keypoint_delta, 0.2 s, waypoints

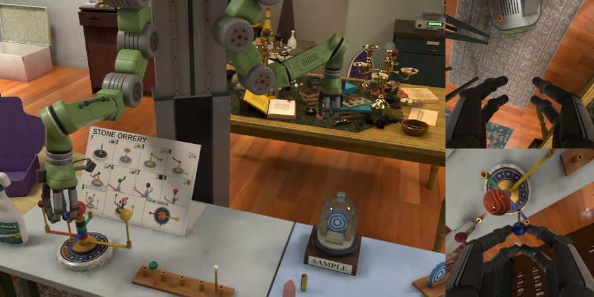R -407 671 923, -12 99 -12, 64 -1 -77, 20, tips 19 -18 146, 18 18 147, -18 7 144, -18 -7 144. L 383 653 1515, 0 100 0, -2 0 100, 40, tips 18 28 147, 18 -28 147, -18 -28 147, -18 28 146. Base. Camera 847, 0 46 89, 100 0 0

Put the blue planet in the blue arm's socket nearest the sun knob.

R500503499510500489491501512t500507497i500490496m500498500r500501500 L500500500500500496500500505i500499499m500499499r500500500 B500500500
